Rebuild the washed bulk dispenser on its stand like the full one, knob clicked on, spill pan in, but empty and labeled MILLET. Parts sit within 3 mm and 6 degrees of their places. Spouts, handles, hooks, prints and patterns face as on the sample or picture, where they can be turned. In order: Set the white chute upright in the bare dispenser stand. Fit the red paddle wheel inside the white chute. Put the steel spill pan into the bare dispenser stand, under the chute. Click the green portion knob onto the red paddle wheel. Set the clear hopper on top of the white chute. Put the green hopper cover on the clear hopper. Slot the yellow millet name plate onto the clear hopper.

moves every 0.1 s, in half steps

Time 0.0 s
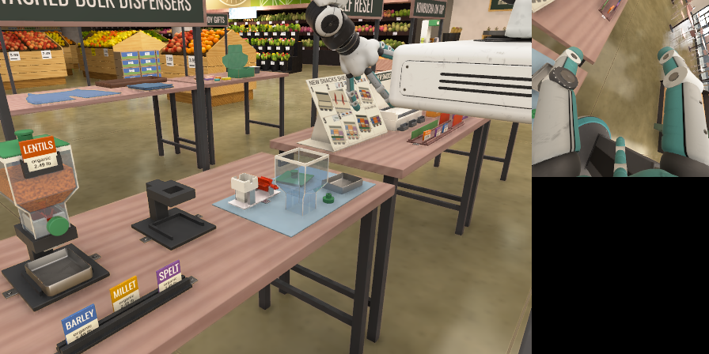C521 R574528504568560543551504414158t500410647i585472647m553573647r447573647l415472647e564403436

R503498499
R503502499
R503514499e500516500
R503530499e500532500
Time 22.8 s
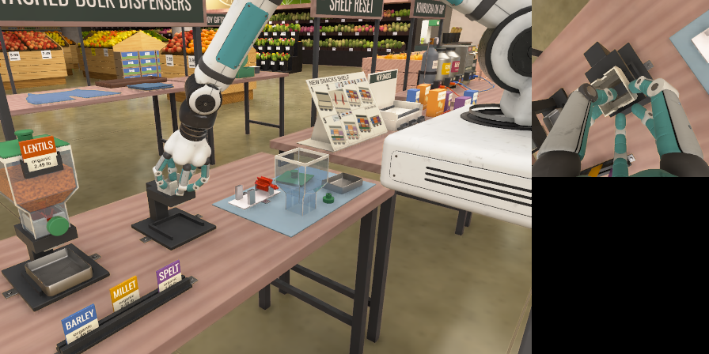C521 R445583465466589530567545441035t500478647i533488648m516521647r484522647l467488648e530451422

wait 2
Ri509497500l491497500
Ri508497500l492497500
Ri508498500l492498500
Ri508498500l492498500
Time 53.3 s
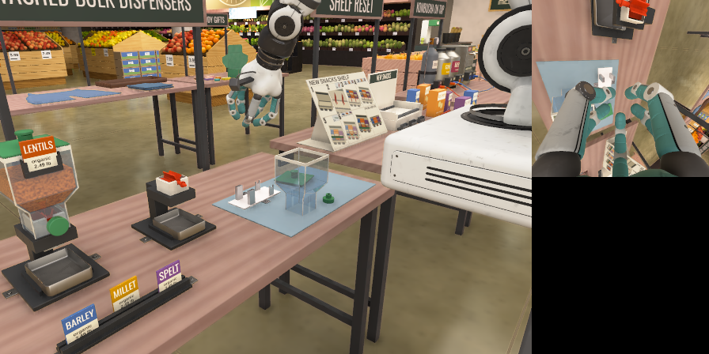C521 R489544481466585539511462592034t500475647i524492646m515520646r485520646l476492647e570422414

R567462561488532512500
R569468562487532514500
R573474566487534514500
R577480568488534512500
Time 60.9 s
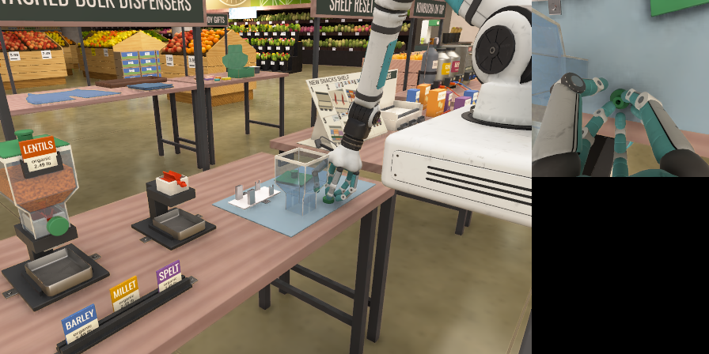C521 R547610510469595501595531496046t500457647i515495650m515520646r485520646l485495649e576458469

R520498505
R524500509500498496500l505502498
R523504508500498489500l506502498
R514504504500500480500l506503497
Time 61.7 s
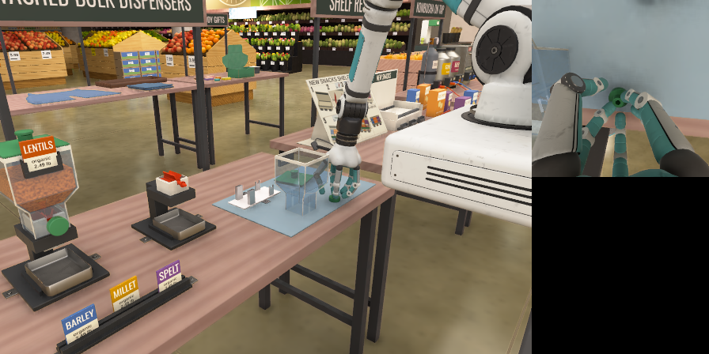C521 R551610512492600500600508497046t500457647i514495650m515520646r485520646l485496649e571457467

R501502498499500484500
R505500498499502506500
R511498496501502522500
R514498498501500527500
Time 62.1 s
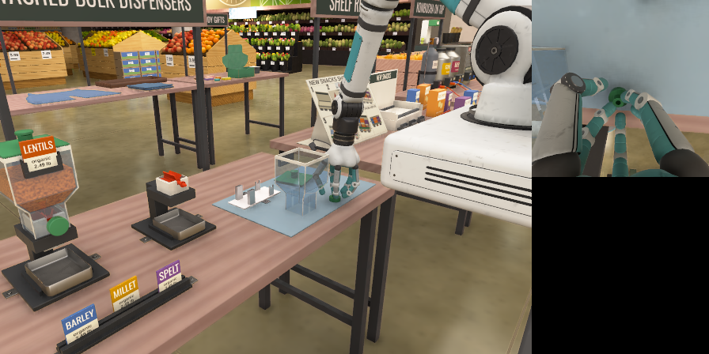C521 R551610511491600500600509496046t500457647i514495650m515520646r485520646l486497649e572457467

R513496500500500529500
R511496500501500531500i495501498l506501497
R512498499501500531500
R513500500502500534500i494501498
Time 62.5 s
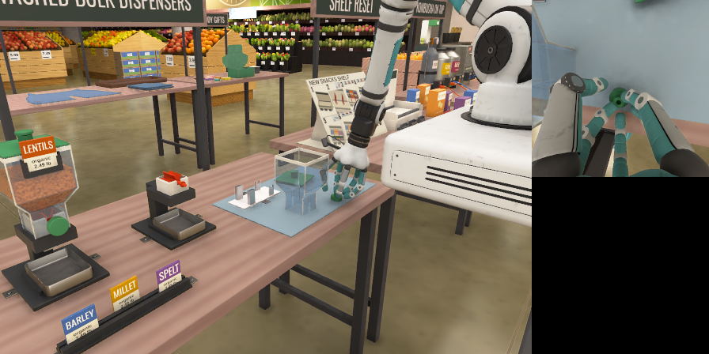C521 R553610511470595501595530496046t500457647i514496650m515520646r485520646l486497649e581457470

R513500500503500537500l506501498
R514500498502500538500
R514502498502498538500
R513502500502500529500
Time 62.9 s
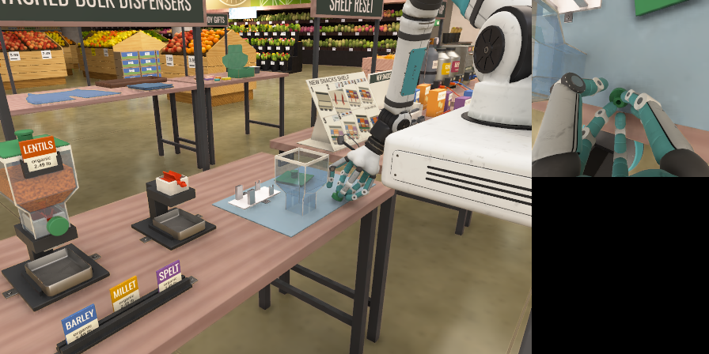C521 R555610511445584502584555497046t500457647i514496650m515520646r485520646l486497649e592462474

R513502500501500516500
R510502498500500496500
R508502497498500475500
R505500498499500464500
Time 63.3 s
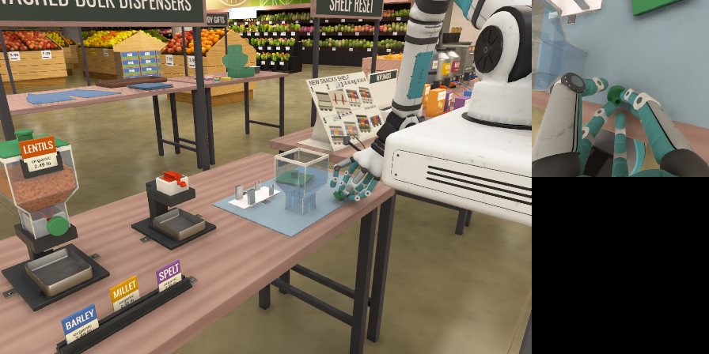C521 R558610511446584502584554497046t500457647i514494650m515520646r485520646l486495650e593462474

R503502497499500460500i494504497l506504497
R503504497499500460500i494505497
R503506497499498460500
R502506496499498462500
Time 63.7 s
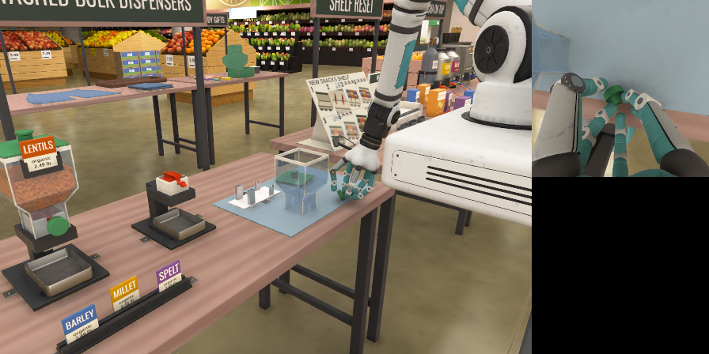C521 R560610511471596501596529497046t500457647i514497650m515520646r485520646l486498649e584457470

R499504497500500467500
R500500500500500471500l507500497
R503500499500500476500
R503500499500500480500l507501497
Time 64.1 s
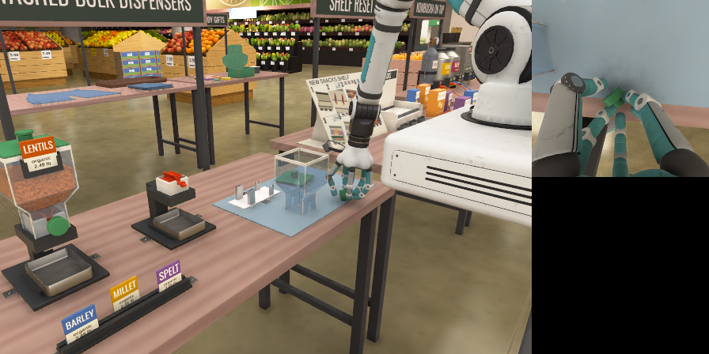C521 R560611511492600500600508497046t500457647i514497650m515520646r485520646l486499649e577457469

R501500498500500485500
R501500498500500489500
hold
hold
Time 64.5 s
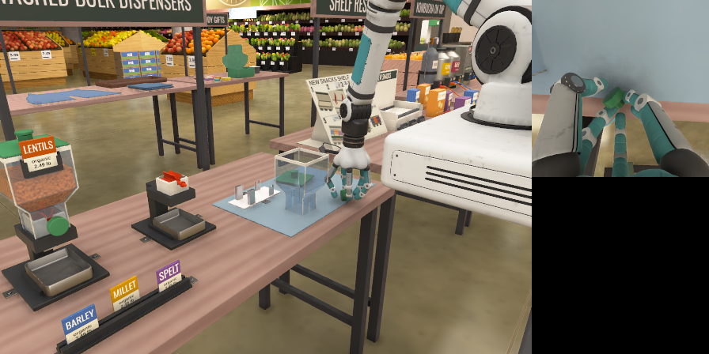C521 R560612511500600500600500497046t500457647i514497650m515520646r485520646l487499649e574457468

hold
Rt500511501i491501495m504505499r496505499l511498494
Ri490501495m508511504r492511503l512498494
Rt500512500m508511504r492511504
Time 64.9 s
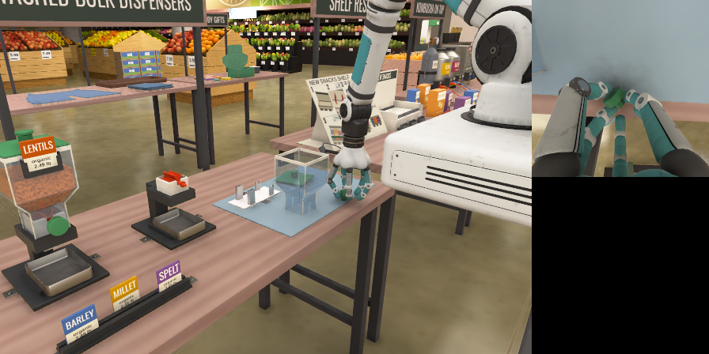C521 R561612511500600500600500497051t500467648i515496650m520527648r480527647l488498648e574457468

Rt500510499i489502495m508512503r492511503l510499496
Rt500510498m508512502r492512502
Rt500514497m508512502r491512502
Rt500517495i489500495m509512501r491512501
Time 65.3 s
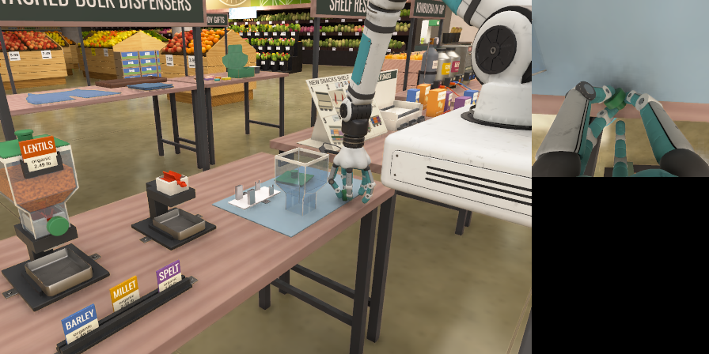C521 R560612511500600500600500497069t500474648i515499650m530541651r470541651l488501648e574457468

Rt500518493i489498495m509512500r491512500
hold
hold
hold
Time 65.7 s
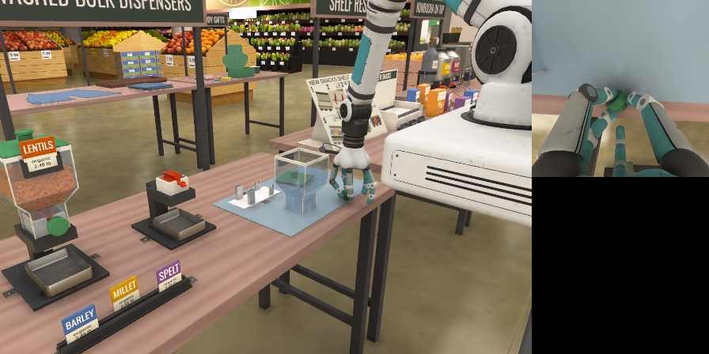C521 R561612511500600500600500497083t500477648i515501649m537551651r463550651l488503648e574458468

R500472500
R498444499500498500500
R492424499500492500500
R483416499500482500500
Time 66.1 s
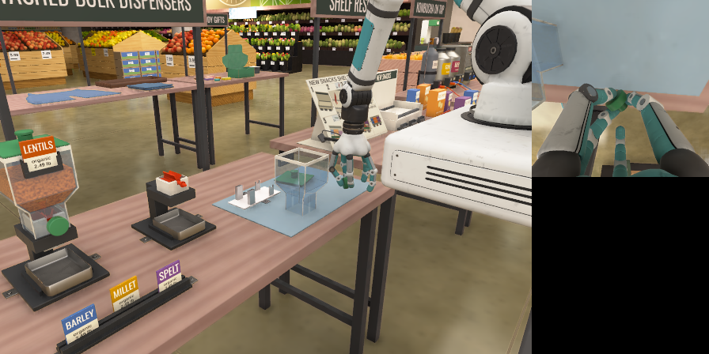C521 R559600511500600500600500501083t500477648i515501649m537551651r463551651l488503648e575450463

R472414498500474500500
R464418497500466500500
R462420496500464500500
R462418496499464502500
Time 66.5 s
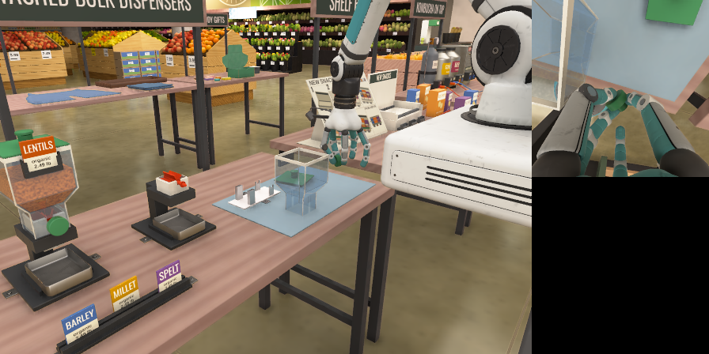C521 R551582511500600501597500526083t500477648i515501649m537551651r463551651l488503648e574440453

R461418498499464502500
R460420497500462500500
R457426494500462500500
R452430489499464502500
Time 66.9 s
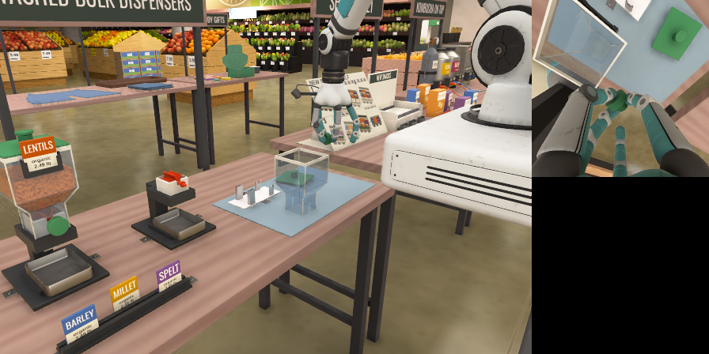C521 R542565510499600501586500552083t500477648i515501649m537551651r463551651l488503648e574433444

R448434485499464502500
R443438481500464500500
R438444476500464500500
R434448472500462500500
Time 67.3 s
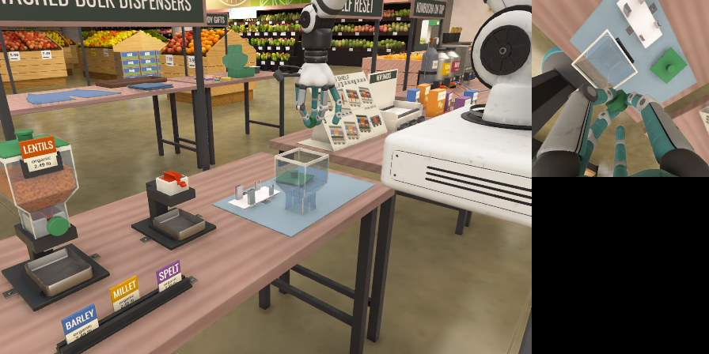C521 R529553506499600501568500573083t500477648i515501649m537551651r463551651l488503648e572429436

R429454468499462502500
R424458463499464502500
R422462460500464500500
R417466456500464500500
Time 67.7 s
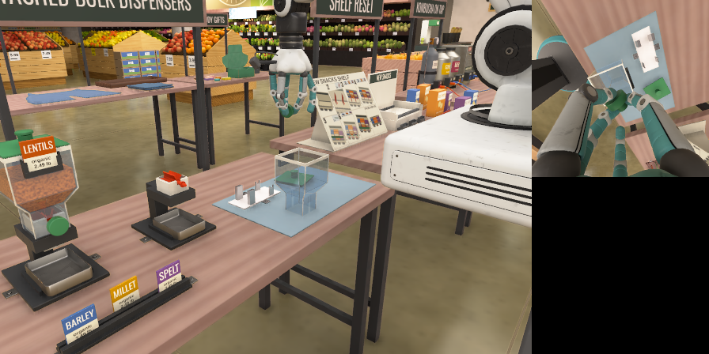C521 R512544498499600500545500589083t500477648i515501649m537551651r463551651l488503648e568428431

R412472451497464501500
R410476451497464501500
R410478451500464500500
R413480450500464500500
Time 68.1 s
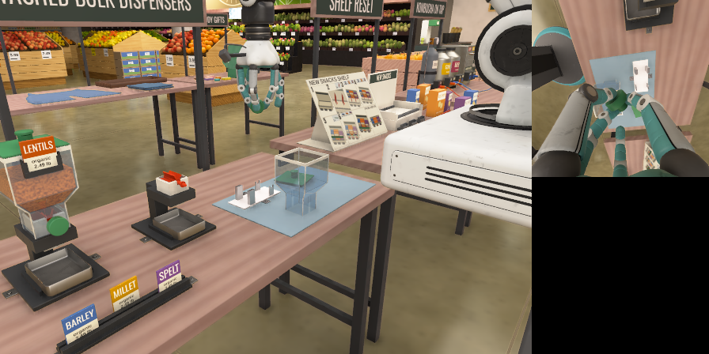C521 R492539487500600500520500598083t500477648i515501649m537551651r463551651l488503648e561429428

R415484450499464502500
R421492451499464502500
R427498452499464502500
R434504452499464502500
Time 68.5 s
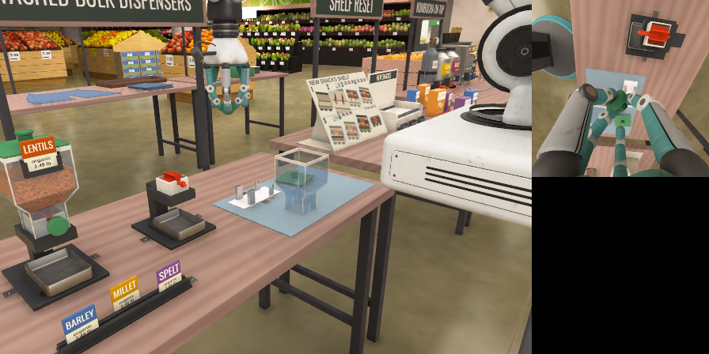C521 R474538476500600499492501600083t500477648i515501649m537551651r463551651l488503648e553433426

R441512456499464502500
R449522457500464500500
R459532459500462500500
R467538461499462502500
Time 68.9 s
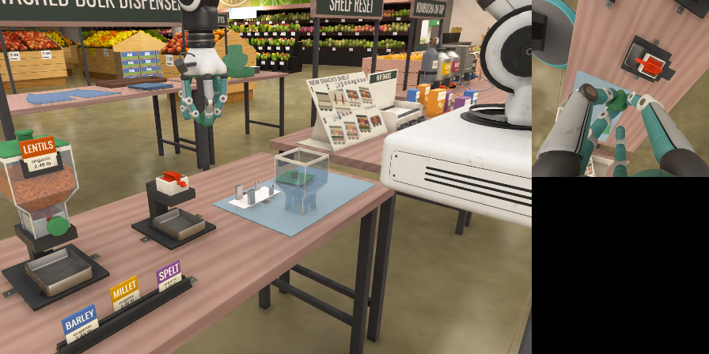C521 R463544467500600499465501594083t500477648i515501649m537551651r463551651l488503648e545437424

R478550461499464502500
R486558463502464501500
R491566463502464501500
R494568464500464500500
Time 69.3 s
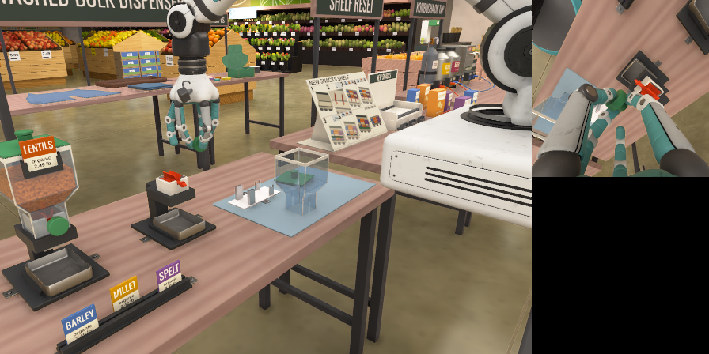C521 R459557459500600500441501581083t500477648i515501649m537551651r463551651l488503648e540441423

R494564469499466502500
R494560475499470502500
R491554487500478500500
R487550499502486501500
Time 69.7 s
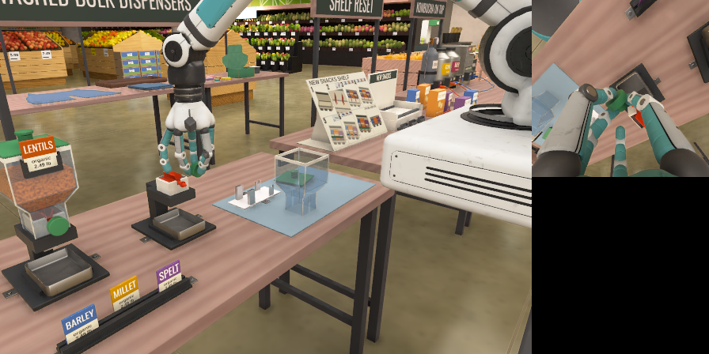C521 R457571455501600500426501567083t500477648i515501649m537551651r463551651l488503648e534447423

R486538507
R490524508
R497510507
R501502503
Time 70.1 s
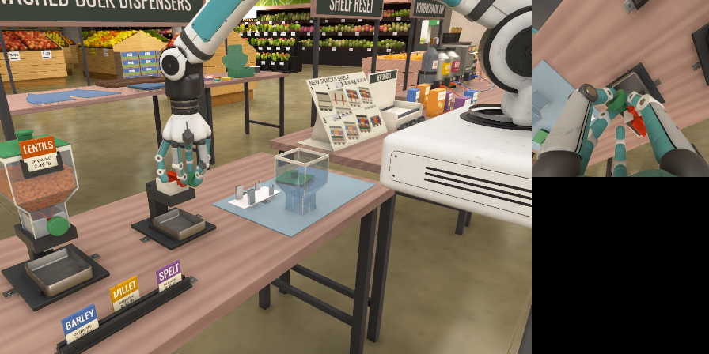C521 R455576456500600500425500566083t500477648i515501649m537551651r463551651l488503648e530452424

hold
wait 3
R504496502
hold
hold
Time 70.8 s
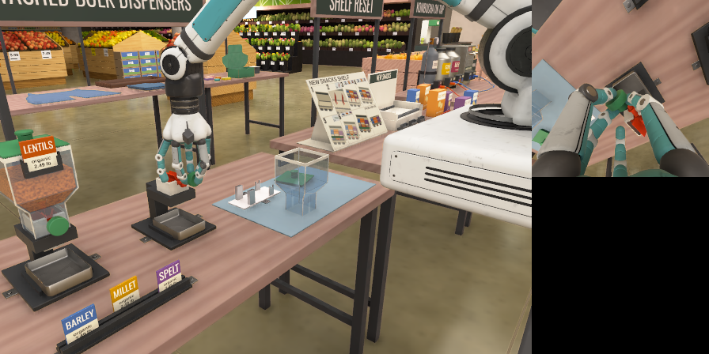C521 R455576456500600500425500566083t500477648i515501649m537551651r463551651l488503648e530452424

hold
Rt500493500i487495495m509512498r491512498l510493496
Rt500490499i486495494l511493495
Rt500491498m509512497r492511498l513494494
Rt500495498m506508498r495507499l516495493
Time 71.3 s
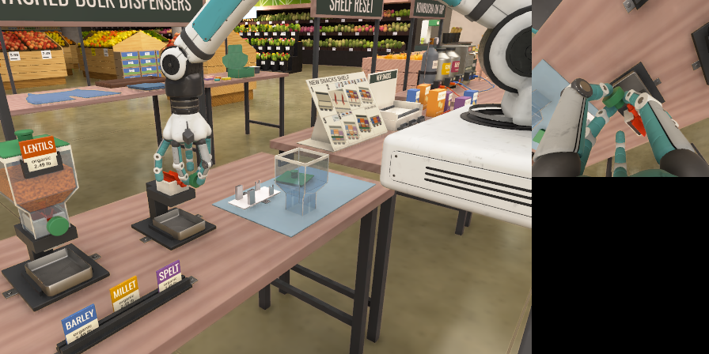C521 R455576456500600500425500566108t500467647i514496650m545562649r455562649l488497648e530452424

Rt500502499m505506499r496506499l516495493
Rt500510500m503505499r496505499l515496492
Rt500508502m503505499r496505499l515499492
hold
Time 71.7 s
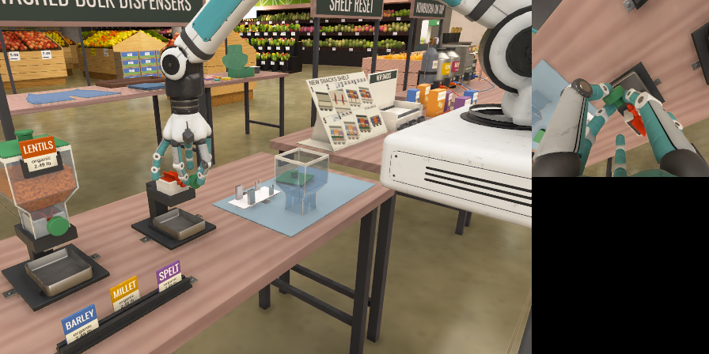C521 R455576456500600500425500566119t500468648i515495650m550570648r450569648l489496648e530452424

Rt500510498m502503499r497504499l514497493
Rt500514495
Rt500517493
Rt500518491i486499493l514495493
